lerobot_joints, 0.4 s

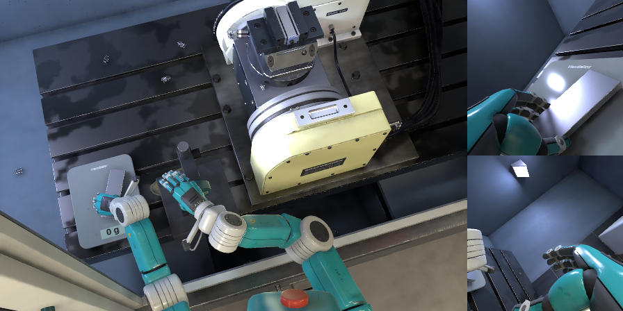R joints 88 -2 -54 90 20 -72 48, 443 125 214, 54 34 -77, 70 34 63, 58, tips 10 -3 82, 14 64 83, 2 65 83, -9 65 80, -19 65 70. L joints 68 13 -4 48 -17 -73 65, 538 282 11, 30 -7 -95, -41 -91 -7, 32, tips 11 -9 82, 15 -51 83, 3 -51 82, -8 -51 80, -17 -51 72. Torso joints 242. Camera 108 91 1200, 36 -11 -93, -28 -96 0
{"right_j1.pos": 88.5, "right_j2.pos": -1.6, "right_j3.pos": -54.4, "right_j4.pos": 90.0, "right_j5.pos": 20.2, "right_j6.pos": -71.7, "right_j7.pos": 48.3, "right_grip.pos": 91, "right_thumb_x.pos": 9.9, "right_thumb_y.pos": -3.0, "right_thumb_z.pos": 82.1, "right_index_x.pos": 14.1, "right_index_y.pos": 64.5, "right_index_z.pos": 82.8, "right_middle_x.pos": 2.4, "right_middle_y.pos": 64.7, "right_middle_z.pos": 82.9, "right_ring_x.pos": -8.7, "right_ring_y.pos": 65.3, "right_ring_z.pos": 79.8, "right_little_x.pos": -18.5, "right_little_y.pos": 65.0, "right_little_z.pos": 69.6, "left_j1.pos": 68.3, "left_j2.pos": 13.0, "left_j3.pos": -4.3, "left_j4.pos": 48.0, "left_j5.pos": -16.8, "left_j6.pos": -72.9, "left_j7.pos": 65.0, "left_grip.pos": 51, "left_thumb_x.pos": 10.7, "left_thumb_y.pos": -8.8, "left_thumb_z.pos": 82.1, "left_index_x.pos": 14.5, "left_index_y.pos": -51.0, "left_index_z.pos": 82.9, "left_middle_x.pos": 3.1, "left_middle_y.pos": -50.9, "left_middle_z.pos": 82.4, "left_ring_x.pos": -8.4, "left_ring_y.pos": -50.6, "left_ring_z.pos": 80.4, "left_little_x.pos": -17.5, "left_little_y.pos": -50.8, "left_little_z.pos": 72.2, "t1.pos": 242.3}

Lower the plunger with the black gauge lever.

{"right_j1.pos": 84.2, "right_j2.pos": -0.1, "right_j3.pos": -56.5, "right_j4.pos": 97.4, "right_j5.pos": 16.5, "right_j6.pos": -74.7, "right_j7.pos": 51.3, "right_grip.pos": 91, "right_thumb_x.pos": 9.8, "right_thumb_y.pos": -3.0, "right_thumb_z.pos": 82.1, "right_index_x.pos": 14.1, "right_index_y.pos": 64.5, "right_index_z.pos": 82.8, "right_middle_x.pos": 2.5, "right_middle_y.pos": 64.7, "right_middle_z.pos": 83.0, "right_ring_x.pos": -8.7, "right_ring_y.pos": 65.5, "right_ring_z.pos": 79.8, "right_little_x.pos": -18.6, "right_little_y.pos": 64.5, "right_little_z.pos": 69.7, "left_j1.pos": 68.1, "left_j2.pos": 13.0, "left_j3.pos": -4.2, "left_j4.pos": 48.1, "left_j5.pos": -16.8, "left_j6.pos": -72.8, "left_j7.pos": 65.0, "left_grip.pos": 57, "left_thumb_x.pos": 10.9, "left_thumb_y.pos": -5.5, "left_thumb_z.pos": 82.2, "left_index_x.pos": 14.2, "left_index_y.pos": -54.2, "left_index_z.pos": 83.0, "left_middle_x.pos": 3.0, "left_middle_y.pos": -54.0, "left_middle_z.pos": 82.4, "left_ring_x.pos": -8.4, "left_ring_y.pos": -53.6, "left_ring_z.pos": 80.4, "left_little_x.pos": -17.5, "left_little_y.pos": -52.7, "left_little_z.pos": 72.2, "t1.pos": 242.3}
